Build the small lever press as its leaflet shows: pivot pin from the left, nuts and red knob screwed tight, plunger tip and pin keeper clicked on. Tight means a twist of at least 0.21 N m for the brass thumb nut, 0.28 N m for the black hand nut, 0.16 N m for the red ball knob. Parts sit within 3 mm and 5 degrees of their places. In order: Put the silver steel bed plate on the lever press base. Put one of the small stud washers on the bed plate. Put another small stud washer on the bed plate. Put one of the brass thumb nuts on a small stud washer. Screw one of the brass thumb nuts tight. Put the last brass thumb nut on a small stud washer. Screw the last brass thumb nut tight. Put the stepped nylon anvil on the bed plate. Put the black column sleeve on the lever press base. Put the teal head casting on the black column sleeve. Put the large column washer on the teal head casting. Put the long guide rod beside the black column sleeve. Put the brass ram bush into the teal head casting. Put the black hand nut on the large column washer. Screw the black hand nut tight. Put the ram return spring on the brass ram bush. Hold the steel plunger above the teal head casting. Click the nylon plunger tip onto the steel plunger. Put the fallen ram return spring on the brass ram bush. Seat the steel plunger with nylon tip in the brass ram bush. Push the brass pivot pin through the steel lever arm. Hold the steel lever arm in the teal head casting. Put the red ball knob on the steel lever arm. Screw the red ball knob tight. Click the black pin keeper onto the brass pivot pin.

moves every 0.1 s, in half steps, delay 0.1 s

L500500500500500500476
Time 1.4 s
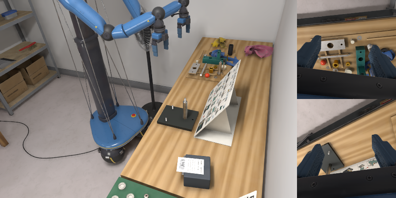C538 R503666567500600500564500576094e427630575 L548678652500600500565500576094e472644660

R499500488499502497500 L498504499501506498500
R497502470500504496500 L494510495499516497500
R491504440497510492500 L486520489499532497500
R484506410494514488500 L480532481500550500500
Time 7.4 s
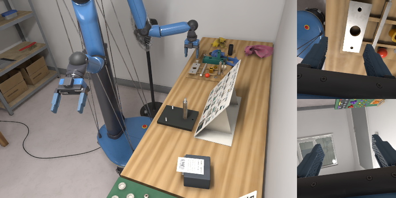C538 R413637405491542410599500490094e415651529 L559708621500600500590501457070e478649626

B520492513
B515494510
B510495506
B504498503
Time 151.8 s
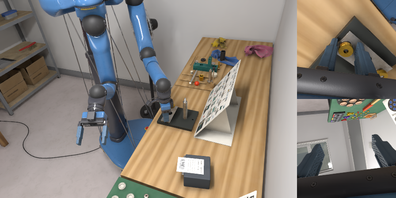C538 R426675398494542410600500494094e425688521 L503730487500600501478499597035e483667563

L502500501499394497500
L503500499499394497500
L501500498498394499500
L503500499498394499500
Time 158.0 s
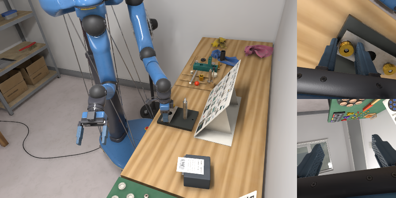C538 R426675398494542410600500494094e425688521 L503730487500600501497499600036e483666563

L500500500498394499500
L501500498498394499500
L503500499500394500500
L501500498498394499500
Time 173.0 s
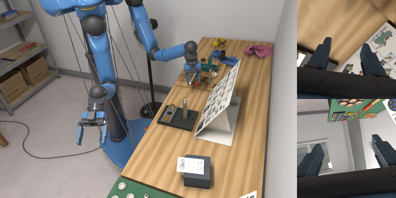C538 R426675398494542410600500494094e425688521 L552710545509599491599492509058e492682599

L579482589493444497500
L578484591495444497500
L578486591497446501500
L578490591498444504500
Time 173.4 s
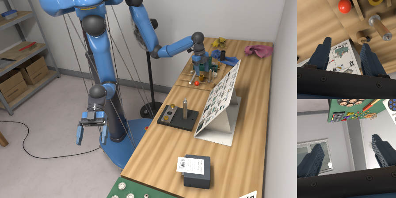C538 R426675398494542410600500494094e425688521 L569706565515598491586491550058e497682605

L574498589501444507500
L568514584501450512500
L559530575502456514500
L545552559504464515500
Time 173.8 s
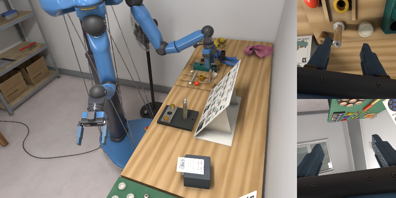C538 R426675398494542410600500494094e425688521 L585706585512599496560497580058e508678608

L531566542505474513500
L516560526504484511500
L507542512502492505500
L502522505
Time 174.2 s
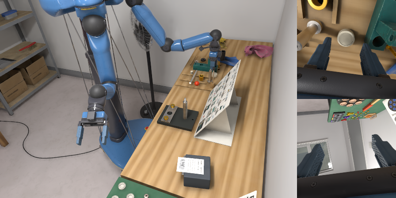C538 R426675398494542410600500494094e425688521 L593719595501600499541500591058e515674611

L502506501500500500500
hold
hold
L498498499
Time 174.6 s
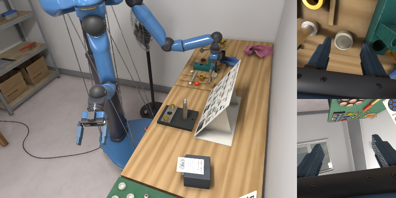C538 R426675398494542410600500494094e425688521 L593722596500600500540500592058e516674611

hold
L502506496
L507516490502502501500
L508530488
L503544493
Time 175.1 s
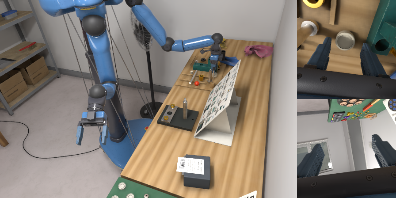C538 R426675398494542410600500494094e425688521 L594724594500600500541500591058e516674610

L501544498
L500532500
L500518500
hold
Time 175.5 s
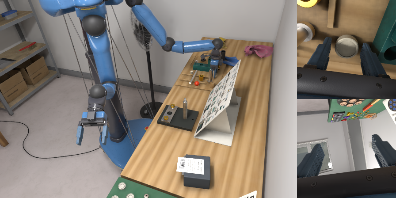C538 R426675398494542410600500494094e425688521 L594732594499600500541500591058e516673610

hold
hold
L499500502500502500460
L499500502500502500460
L500498500500500500460
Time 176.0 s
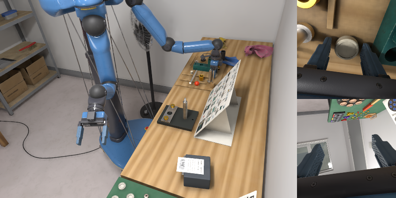C538 R426675398494542410600500494094e425688521 L594733594500600500541500591058e516674610

L500498500500498500460
L500500500500500500490
L500500500500500500490
L500498500500500500490
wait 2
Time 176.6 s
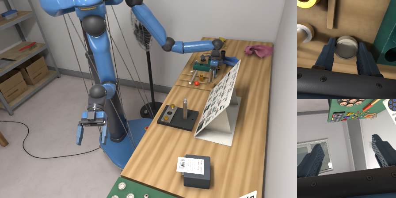C538 R426675398494542410600500494094e425688521 L594733594500600500541500591043e516674610

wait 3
L500486500499500497500
L499468497498500495500
L495444493498500490500
L490420484497500488500
